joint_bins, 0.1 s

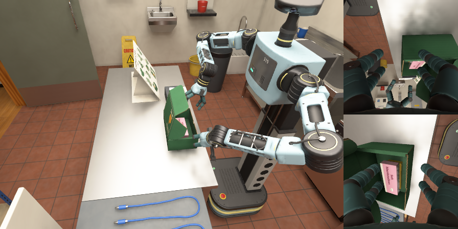R joints 73 44 -93 130 51 -80 -93, 402 -83 133, 34 10 -94, -94 -1 -34, 69, tips 19 -43 131, 19 43 131, -19 43 131, -19 -43 131. L joints 85 72 -112 118 108 -41 -152, 394 170 110, 4 -59 -80, 100 1 5, 59, tips 18 38 131, 19 -38 132, -19 -38 131, -19 41 132. Torso joints 796. Base. Camera 636 775 834, -10 -74 -66, -99 12 2

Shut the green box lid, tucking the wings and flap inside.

128 151 133 122 153 147 93 158 128 128 128 128 128 128 128 128 128 128 128 128 132 128 133 123 125 121 127 135 128 128 128 128 128 128 128 128 128 128 128 128 128 128 128 128
